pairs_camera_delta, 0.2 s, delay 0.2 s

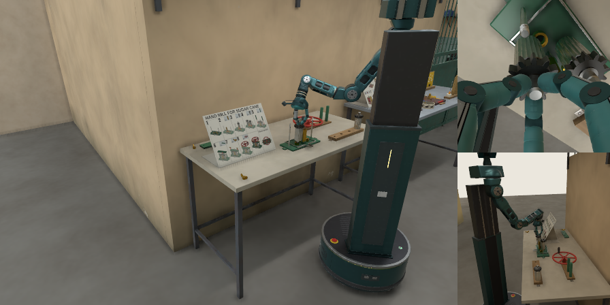R 425 -183 1895, 8 88 47, 63 -41 66, 9, tips 0 -12 151, 12 7 152, -12 7 152. Base. Camera 797, -3 -91 -41

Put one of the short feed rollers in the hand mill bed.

position x=-2 y=-6 z=+19 rotation rx=+0.4 ry=-0.5 rz=-1.1 grip=+11 thumb thumb_x=+0 thumb_y=+21 thumb_z=-14 index index_x=-33 index_y=-16 index_z=-26 middle middle_x=+33 middle_y=-16 middle_z=-27 | base forward=+0 left=+0 turn_left=+0.0
